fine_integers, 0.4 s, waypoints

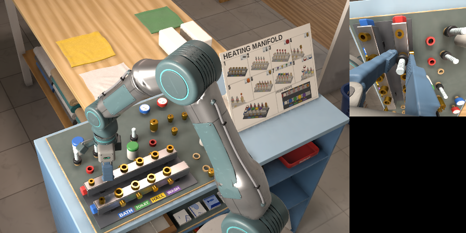R 483 186 79, 1 1 -100, 93 -36 0, 25. Base. Camera -330 502 1172, 59 -40 -70, -52 -85 5
48287,18569,7852,-25889,-17690,-176,2527,0,0,0

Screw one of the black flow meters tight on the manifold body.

47791,17757,7906,-30229,-8451,146,3938,13,18,2
